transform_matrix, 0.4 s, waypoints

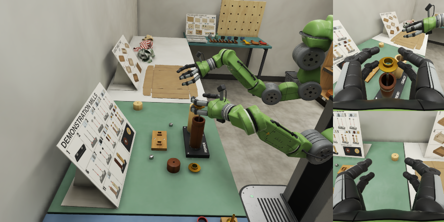R 659 -276 1015, 90 7 -44, 8 -100 0, 71, tips 18 -44 146, 18 43 146, -18 43 147, -18 -43 147. L 616 44 1050, 48 -85 -23, -87 -49 0, 39, tips 18 28 147, 18 -27 147, -18 -30 147, -18 30 147. Base. Camera 787 821 1480, -4 -85 -52, -100 2 5
right matrix: 0.438 0.084 0.895 0.659 0.039 -0.996 0.075 -0.276 0.898 0.002 -0.440 1.015; gripper: 0.071; thumb: 0.018 -0.044 0.146; index: 0.018 0.043 0.146; middle: -0.018 0.043 0.147; ring: -0.018 -0.043 0.147
left matrix: 0.114 -0.869 0.481 0.616 -0.196 -0.495 -0.847 0.044 0.974 0.002 -0.227 1.050; gripper: 0.039; thumb: 0.018 0.028 0.147; index: 0.018 -0.027 0.147; middle: -0.018 -0.030 0.147; ring: -0.018 0.030 0.147
base: 0.000 0.000 0.000

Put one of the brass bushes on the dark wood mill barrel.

right matrix: 0.438 0.090 0.894 0.660 0.042 -0.996 0.079 -0.275 0.898 0.003 -0.440 1.016; index: 0.018 0.044 0.146; middle: -0.018 0.044 0.147; ring: -0.018 -0.043 0.146
left matrix: 0.160 -0.871 0.465 0.612 -0.282 -0.492 -0.824 0.052 0.946 0.000 -0.324 1.012; thumb: 0.018 0.028 0.146; index: 0.018 -0.028 0.147; middle: -0.018 -0.011 0.142; ring: -0.018 0.012 0.143
